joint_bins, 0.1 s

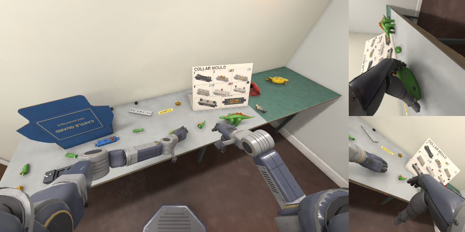R joints 88 36 -95 122 28 -73 16, 432 -220 982, 8 2 -100, 98 17 9, 96, tips 15 -12 123, 21 106 124, 4 106 125, -13 107 122, -28 104 102. L joints 16 44 -98 63 -15 -29 21, 575 -19 804, 66 24 -71, -35 94 -1, 96, tips 15 17 121, 21 -108 123, 4 -99 125, -12 -100 121, -28 -97 106. Torso joints 669. Base. Head 0 49. Camera 112 -1 1528, 66 0 -75, 0 -100 0

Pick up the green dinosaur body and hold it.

128 128 128 128 128 128 128 255 128 128 128 128 128 128 128 128 128 128 128 128 128 128 128 128 128 128 128 128 128 128 255 128 122 131 128 131 129 128 125 128 128 130 128 128 126 127 128 128 128 128 128 128
